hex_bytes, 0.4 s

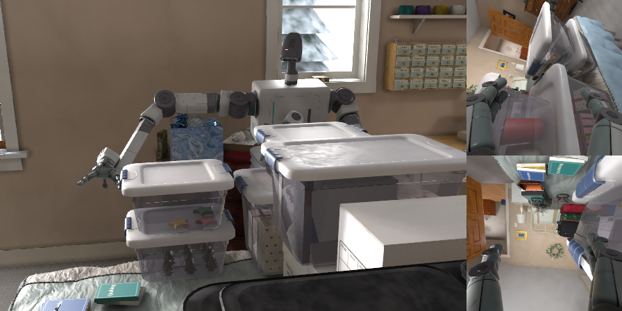R -514 596 1781, 11 17 -98, 99 11 13, 126, tips 0 -75 145, 12 74 147, -12 74 147. L 125 503 2004, -61 29 -73, -5 91 40, 117, tips 0 68 145, 12 -66 147, -12 -66 147. Camera 911, 0 26 96, 100 1 0

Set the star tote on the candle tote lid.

81F86FA2F7F56DD85C000800800800800800800800800800A12809AF391D5CC96851C8007718028008D18018008D2801
